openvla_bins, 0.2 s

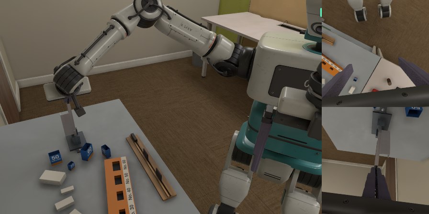R -336 -32 897, -36 17 92, -89 23 -39, 3. L 249 130 465, -2 84 55, 89 26 -37, 128. Base. Camera 1438, 2 -84 -55

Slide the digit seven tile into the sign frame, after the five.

128 128 128 129 128 128 39 128 128 128 128 128 128 255 128 128 128
